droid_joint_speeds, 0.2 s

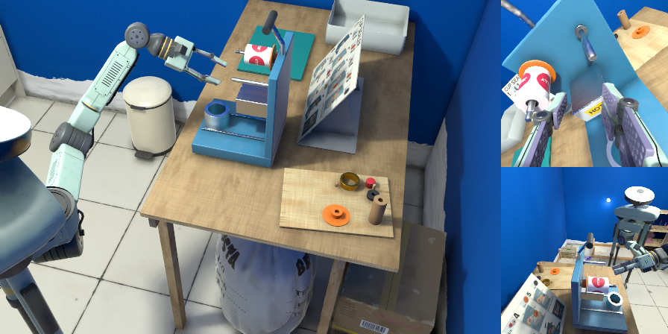R joints -58 81 42 80 76 79 72, 850 119 276, 59 -69 -43, -75 -25 -61, 45. Torso joints 615. Base. Camera 18 -838 1196, 50 48 -72, 71 -70 2

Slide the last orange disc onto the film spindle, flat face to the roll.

[-0.13, 0.13, 0.33, 0.84, 0.23, 0.27, -0.08, 0.63, 0.000, 0.000, 0.000, 0.00]
